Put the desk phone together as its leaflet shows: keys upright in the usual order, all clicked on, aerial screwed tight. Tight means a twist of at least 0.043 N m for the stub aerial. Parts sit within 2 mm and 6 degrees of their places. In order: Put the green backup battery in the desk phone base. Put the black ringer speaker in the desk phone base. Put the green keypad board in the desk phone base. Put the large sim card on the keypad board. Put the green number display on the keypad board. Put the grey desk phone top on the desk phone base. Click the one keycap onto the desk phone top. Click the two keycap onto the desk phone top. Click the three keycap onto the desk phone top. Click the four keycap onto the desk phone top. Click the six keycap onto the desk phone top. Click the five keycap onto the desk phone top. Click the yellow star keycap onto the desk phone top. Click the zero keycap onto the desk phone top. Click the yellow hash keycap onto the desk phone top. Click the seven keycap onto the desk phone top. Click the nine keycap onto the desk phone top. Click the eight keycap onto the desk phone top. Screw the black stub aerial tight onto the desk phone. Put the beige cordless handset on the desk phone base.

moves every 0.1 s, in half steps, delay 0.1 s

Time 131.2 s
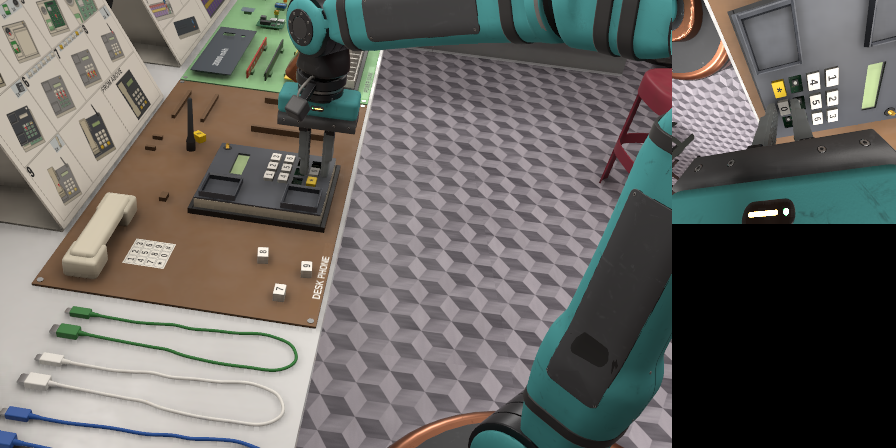C535 R506655502500600500401500514020

R438462541500524500500
R419474553500530500500
R409484559500534500513
R405494561500534502500
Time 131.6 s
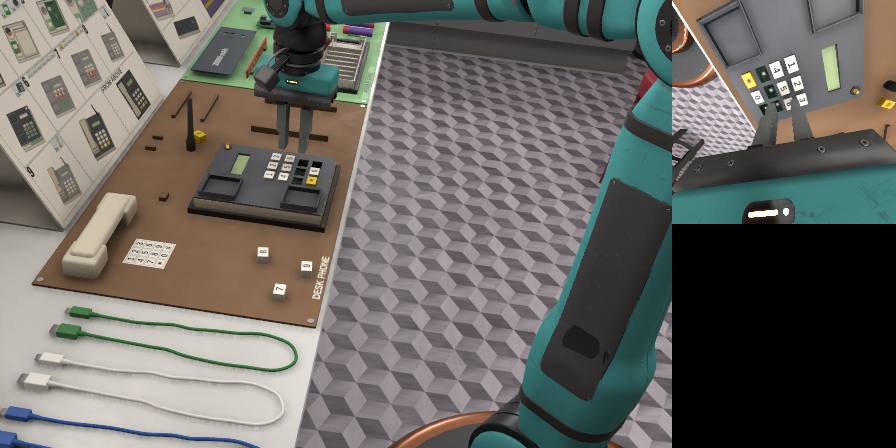C535 R496648509501600500404500527020

R405500563500534502500
R407506561500534502500
R407512561500534500500
R411518557500534500500
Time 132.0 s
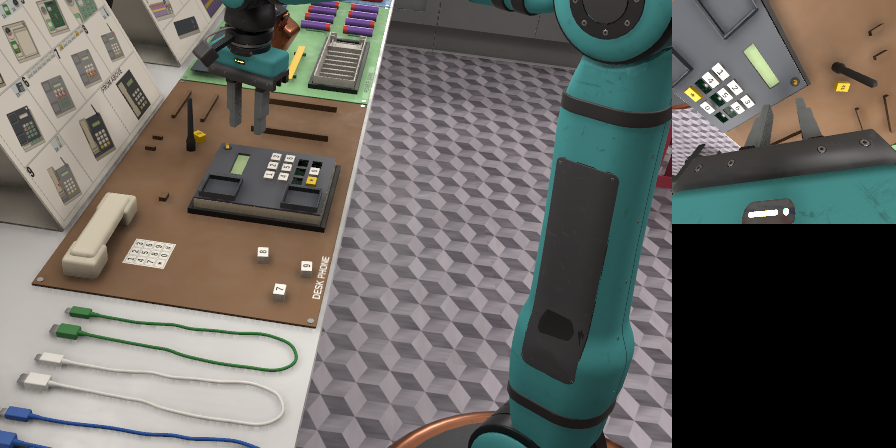C535 R477648521500600500412500548033

R419522553500530500500
R438522539502524502500
R460520524502516502500
R482510510
